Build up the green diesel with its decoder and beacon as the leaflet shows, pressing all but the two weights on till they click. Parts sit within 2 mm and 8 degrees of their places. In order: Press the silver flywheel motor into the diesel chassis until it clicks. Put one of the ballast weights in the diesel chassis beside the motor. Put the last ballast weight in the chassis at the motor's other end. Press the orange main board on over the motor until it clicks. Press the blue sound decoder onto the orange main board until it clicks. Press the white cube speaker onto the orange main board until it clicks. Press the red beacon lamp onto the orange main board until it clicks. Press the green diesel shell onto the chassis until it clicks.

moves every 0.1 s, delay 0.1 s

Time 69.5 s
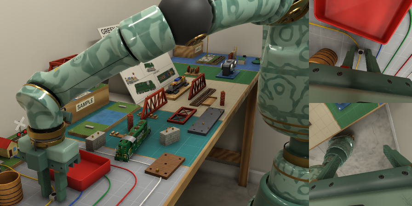C520 R630534609500600501565500576110e693461579 L449605392499600500591501459027e512513391

hold
L500499500500500500473
hold
hold
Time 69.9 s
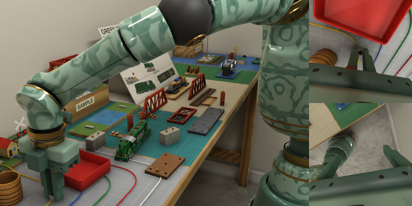C520 R630534609500600501565500576110e693461579 L449605392500600500591500459012e512514391

hold
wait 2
L501490500
L501478500
L502464502
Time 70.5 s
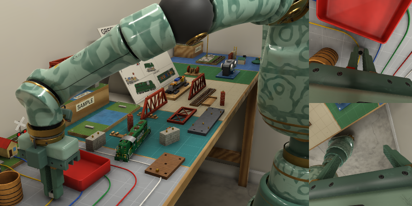C520 R629534609500600501565500576110e693461579 L449602393499600500591501459012e512513390

L504455508
L510457523
L517466538
L521478548
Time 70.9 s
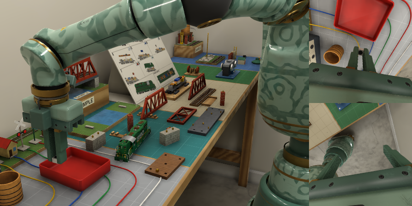C520 R630534609500600501565500576110e693461579 L452584400499600500591501460012e518505385

L523488553
L524495556
L524498556501501499500
L524499556
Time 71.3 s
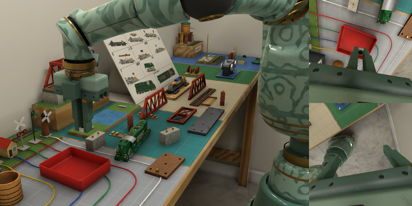C520 R630534609500600501565500576110e693461579 L462580423499600500591501459012e519502384

L524500556
L524500556500500499500
L524500555
L524500555500501499500
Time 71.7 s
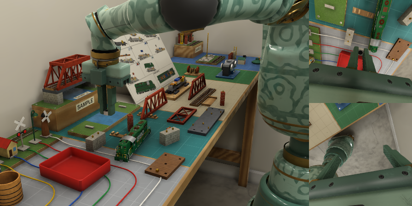C520 R630534609500600501565500576110e693461579 L472579448499600500591501459012e513508389

L523500554e478519528
L523499555e478518532
L523499555
L524500554
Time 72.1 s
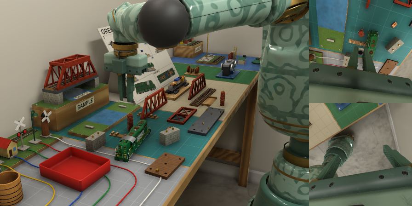C520 R630534609500600501565500576110e693461579 L481579472500600499591500458012e504517401

L524499555
L523499554
L523500555501501500500
L524500554
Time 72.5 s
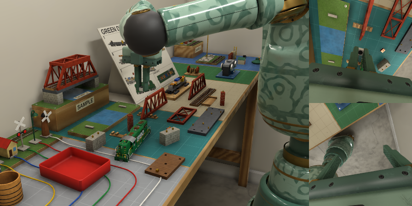C520 R630534609500600501565500576110e693461579 L491580497500600499591500458012e495524422

L524499554
L523499554
L523499554
L523500554
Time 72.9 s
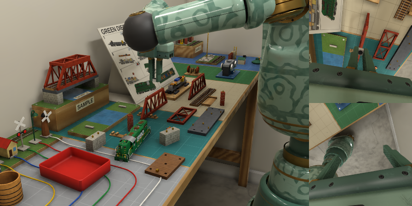C520 R630534609500600501565500576110e693461579 L502580521499600500590500457012e493527447

L523500555500501499500
L523502555
L523505554
L521510550
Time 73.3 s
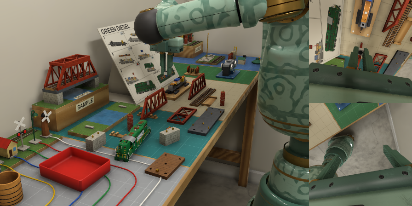C520 R630534609500600501565500576110e693461579 L512581545500600499590499457012e498527472

L517515543
L512519528
L506519514
L501512505
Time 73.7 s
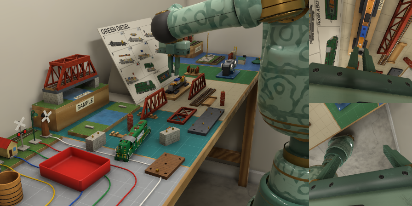C520 R630535609500600500565500576110e693461579 L519587561500600499590500456012e509530490

L499504501501500500500
hold
hold
hold
hold
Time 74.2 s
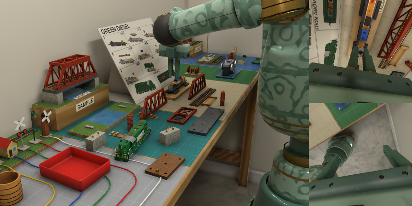C520 R630534609500600500565500576110e693461579 L518589562500600500590500456012e510532491

L499500498
hold
hold
hold
L500504499
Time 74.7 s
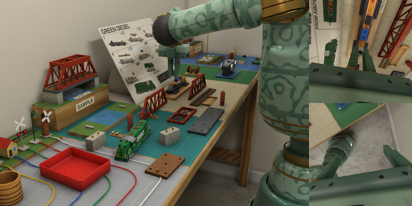C520 R630534609500600500565500576110e693461579 L518589562500600500590500457012e510532490

L500508499
L500509499
L500506500501501500500
L500504500
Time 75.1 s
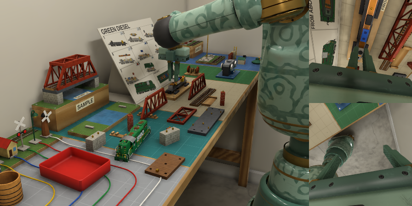C520 R630534609500600500565500576110e693461579 L518593562500600500590500456012e510534490

L500503499500500500500
L500503499
L500502500
L500501500
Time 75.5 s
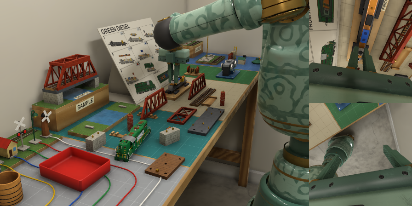C520 R630534609500600501565500576110e693461579 L518594562500600500590500456012e511535490

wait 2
L500506499
L500510499
L500512499
L500513500
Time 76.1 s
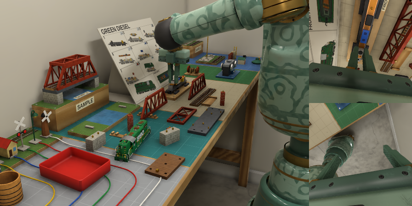C520 R630534609499600501565500576110e693461579 L518594562499600501590501456012e511535490

hold
hold
L499508499
L499502499
L500499499
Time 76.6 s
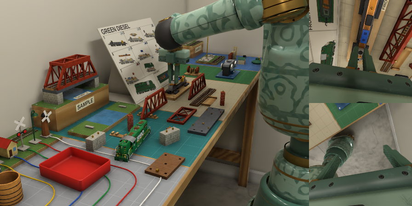C520 R630534609500600501565500576110e693461579 L518594562500600500590501456012e511535490

L500497499
hold
L500497500
hold
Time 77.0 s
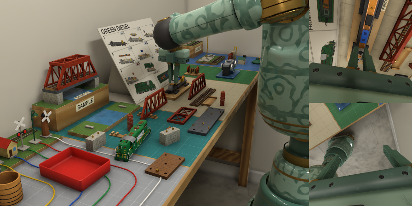C520 R630534609500600500565500576110e693461579 L518594562500600500590500456012e510535490

hold
hold
L501499499
L501501499501500500515
hold
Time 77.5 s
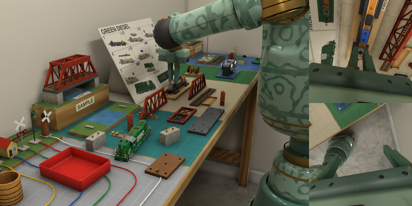C520 R630534609500600500565500576110e693461579 L518594562500600500590500456012e511535490

L500500499500500500500
hold
hold
hold
L501494500
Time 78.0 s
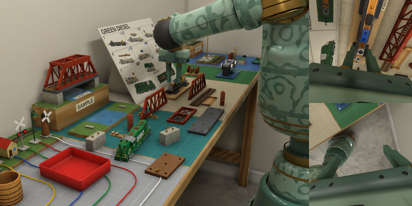C520 R630534609500600500565500576110e693461579 L518594561500600500590500456027e510535490

L501487499
L500479499
L500474499
L500475500
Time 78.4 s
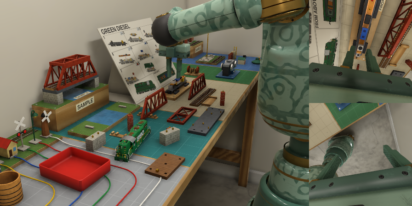C520 R630534609500600500565500576110e693461579 L518587561500600500590500456027e509532490

L500479500e498492502
L501488499
hold
L500500500
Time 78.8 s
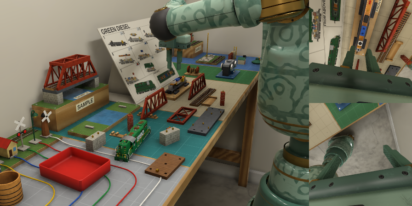C520 R630534609500600500565500576110e693461579 L518580561500600500590500456027e508528490

L500500500
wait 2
B500497500
B500488501
B500477501
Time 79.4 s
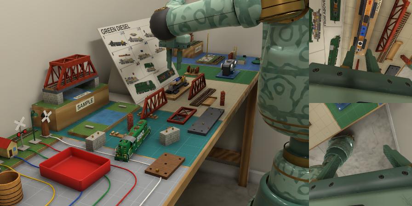C520 R630534609500600501565500576110e694461579 L518580562500600500590500456027e508528490

B500468501
B499463501
B499463502
B500468502
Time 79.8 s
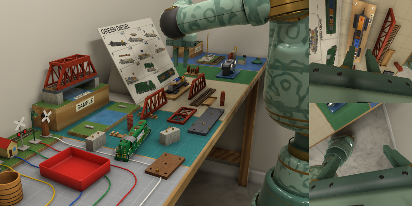C520 R638535619500600500565500576110e702461589 L527580571500600500590500456027e517528499

B500477501
B500488500
hold
hold
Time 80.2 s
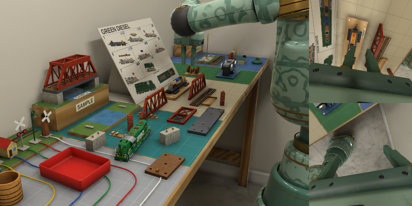C520 R645535628499600500565500576110e708461598 L534580579500600500590500457027e523528507

hold
hold
hold
hold
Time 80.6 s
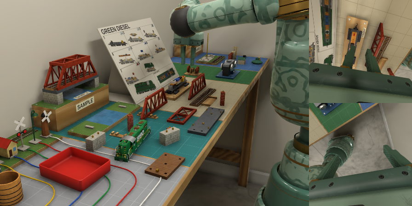C520 R644534627500600500565500576110e708461597 L533580579500600500590500457027e523528507

hold
L498500489500496500500
L496499478500490500500
L492499464500482500500
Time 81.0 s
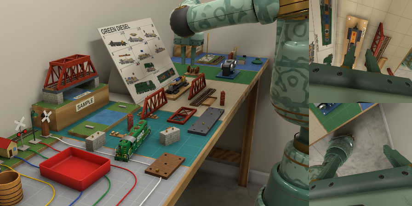C520 R644535627500600500565500576110e708461597 L533580577500600500591500459027e522528505

L489499453500473500500
L488500447500466499500
L488500446499462499500
L489499447499459499500
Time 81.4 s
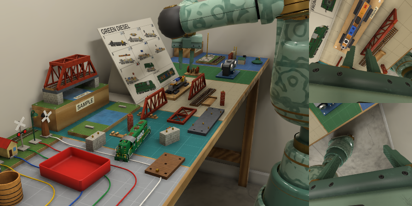C520 R644534627500600500565500576110e708461597 L529580558499600501600501496027e513526488

L489499449499459499500
L489500451499459499500
L489500453500459499500e497493452
L489499453500459499500e500493451
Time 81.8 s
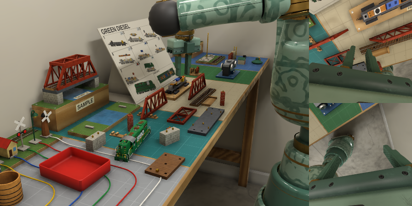C520 R644534627500600500565500576110e708461598 L524580536499600500584501554027e507521466

L490499453499459499500e503492453
L490499453499459499500
L490500453500459499500
L489500451500460499500
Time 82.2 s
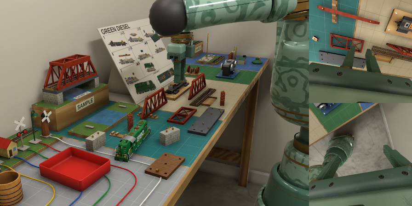C520 R644534627500600500565500576110e708461597 L520580515500600500536500593027e509518444

L489502450499460499500
L488505447499460500500
L488510447500462500500
L489519451500467500500
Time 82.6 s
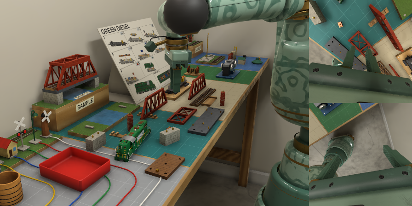C520 R644534627500600500565500576110e708461597 L515581493500600500475500597027e517514422

L491526460500474499500
L494526475499485499500
L497522490499495500500
L499513497
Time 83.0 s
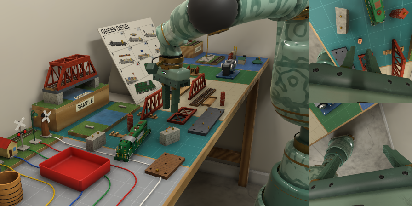C520 R644534627500600500565500576110e708461597 L512591476501600500440500580027e527512409

hold
hold
hold
hold
